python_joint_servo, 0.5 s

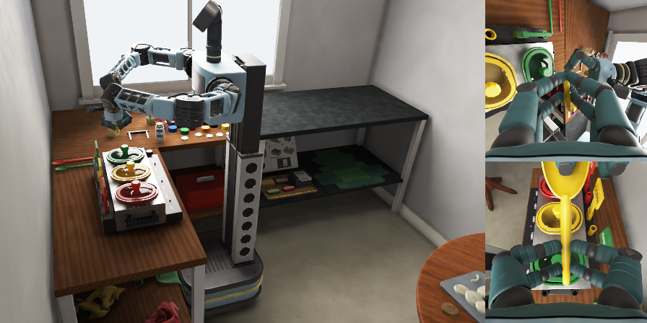R joints 90 47 -99 107 -62 45 -134, 454 -12 238, 0 71 -70, 100 0 0, 8, tips 19 -12 109, 19 12 109, -19 12 109, -19 -12 109. L joints 106 50 -104 103 -47 53 -51, 473 48 316, -1 -71 -70, 0 -70 71, 0, tips 19 7 130, 19 -7 130, -19 -10 131, -19 12 131. Torso joints 752. Base. Camera 576 1622 1013, -34 -80 -49, -93 35 6
right.servo_j([1.578, 0.813, -1.720, 1.867, -1.087, 0.784, -2.338])
right.gripper.move(0.008)
right.move_thumb(0.019, -0.012, 0.109)
right.move_index(0.019, 0.012, 0.109)
right.move_middle(-0.019, 0.012, 0.109)
right.move_ring(-0.019, -0.012, 0.109)
left.servo_j([1.844, 0.868, -1.808, 1.804, -0.820, 0.922, -0.883])
left.gripper.move(0.000)
left.move_thumb(0.019, 0.007, 0.130)
left.move_index(0.019, -0.007, 0.130)
left.move_middle(-0.019, -0.010, 0.131)
left.move_ring(-0.019, 0.012, 0.131)
torso.move(0.752)
base.move(0.000, 0.000, 0.000)

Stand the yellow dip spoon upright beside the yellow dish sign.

right.servo_j([1.579, 0.813, -1.721, 1.867, -1.088, 0.784, -2.337])
right.gripper.move(0.025)
right.move_thumb(0.019, -0.020, 0.109)
right.move_index(0.019, 0.021, 0.109)
right.move_middle(-0.019, 0.020, 0.109)
right.move_ring(-0.019, -0.020, 0.109)
left.move_thumb(0.019, -0.001, 0.126)
left.move_index(0.019, 0.005, 0.123)
left.move_middle(-0.019, 0.008, 0.123)
left.move_ring(-0.019, -0.005, 0.123)
